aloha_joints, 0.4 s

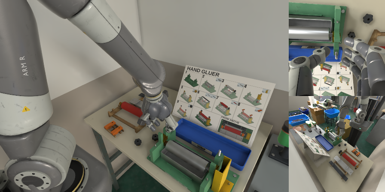R joints 48 6 35 139 -5 26 -105, 449 -78 1019, 24 1 -97, 11 99 4, 33, tips 0 -29 176, 30 26 178, 0 27 178, -30 26 178. Torso joints 817. Base. Camera 16 -368 1518, 64 54 -55, 59 -80 -10
[0.837, 0.105, 0.607, 2.434, -0.091, 0.451, -1.833, 0.22, 0.000, -0.029, 0.176, 0.030, 0.026, 0.178, 0.000, 0.027, 0.178, -0.030, 0.026, 0.178, 0.817, 0.000, 0.000, 0.000]

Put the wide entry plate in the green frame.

[0.814, 0.076, 0.618, 2.397, -0.114, 0.533, -1.814, 0.49, 0.000, -0.053, 0.175, 0.030, 0.051, 0.178, 0.000, 0.051, 0.178, -0.030, 0.051, 0.178, 0.817, 0.000, 0.000, -0.001]
